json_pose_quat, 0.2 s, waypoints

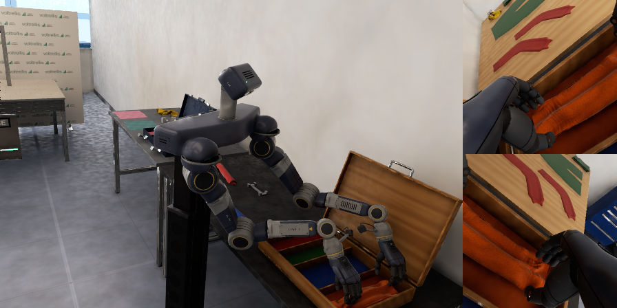R 562 31 924, 3 4 -100, 93 -38 1, 49, tips 15 15 124, 21 78 125, 4 79 125, -12 79 122, -27 81 109. L 654 207 926, -2 -4 -100, -85 53 0, 49, tips 15 -15 124, 21 -78 126, 4 -79 125, -13 -79 122, -28 -81 109. Base. Camera 742 -1096 1799, -49 80 -35, 83 55 8
{"right": {"position": [0.562, 0.031, 0.924], "rotation": [0.010, -0.830, -0.557, -0.022], "gripper": 0.049, "thumb": [0.015, 0.015, 0.124], "index": [0.021, 0.078, 0.125], "middle": [0.004, 0.079, 0.125], "ring": [-0.012, 0.079, 0.122], "little": [-0.027, 0.081, 0.109]}, "left": {"position": [0.654, 0.207, 0.926], "rotation": [0.021, 0.485, -0.874, 0.014], "gripper": 0.049, "thumb": [0.015, -0.015, 0.124], "index": [0.021, -0.078, 0.126], "middle": [0.004, -0.079, 0.125], "ring": [-0.013, -0.079, 0.122], "little": [-0.028, -0.081, 0.109]}, "base": [0.000, 0.000, 0.000]}

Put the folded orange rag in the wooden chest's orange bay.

{"right": {"rotation": [0.012, -0.827, -0.561, -0.022], "thumb": [0.015, 0.014, 0.124], "middle": [0.004, 0.079, 0.126], "ring": [-0.013, 0.079, 0.122], "little": [-0.028, 0.080, 0.109]}, "left": {"position": [0.654, 0.207, 0.928], "rotation": [0.023, 0.485, -0.874, 0.017], "thumb": [0.015, -0.014, 0.125], "index": [0.020, -0.078, 0.125]}}
